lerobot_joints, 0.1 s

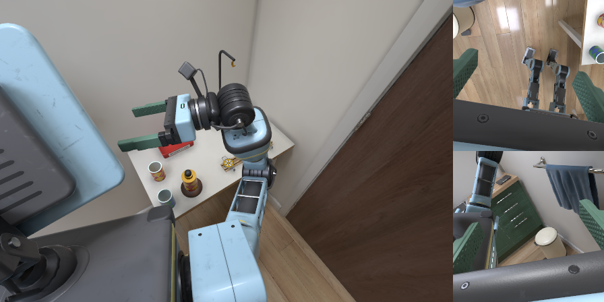R joints 90 32 -1 129 -69 77 19, 356 -127 502, 8 99 -12, 96 -10 -24, 110. L joints 166 35 -100 75 -57 115 -137, 494 252 490, 0 0 -100, 0 -100 0, 110. Torso joints 360. Base. Camera 45 -232 808, 56 -16 -81, -25 -97 2
{"right_j1.pos": 89.9, "right_j2.pos": 31.9, "right_j3.pos": -1.2, "right_j4.pos": 129.2, "right_j5.pos": -68.9, "right_j6.pos": 76.7, "right_j7.pos": 19.3, "right_grip.pos": 100, "left_j1.pos": 165.9, "left_j2.pos": 35.3, "left_j3.pos": -100.2, "left_j4.pos": 74.6, "left_j5.pos": -57.5, "left_j6.pos": 115.1, "left_j7.pos": -136.6, "left_grip.pos": 100, "t1.pos": 359.8, "forward.pos": 0.0, "left.pos": 0.0, "turn_left.pos": 0.0}

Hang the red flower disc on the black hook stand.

{"right_j1.pos": 90.1, "right_j2.pos": 31.9, "right_j3.pos": -1.2, "right_j4.pos": 129.4, "right_j5.pos": -69.0, "right_j6.pos": 76.6, "right_j7.pos": 19.6, "right_grip.pos": 100, "left_j1.pos": 166.0, "left_j2.pos": 35.5, "left_j3.pos": -100.2, "left_j4.pos": 74.8, "left_j5.pos": -57.4, "left_j6.pos": 115.2, "left_j7.pos": -136.5, "left_grip.pos": 100, "t1.pos": 359.8, "forward.pos": 12.3, "left.pos": -8.3, "turn_left.pos": 3.7}
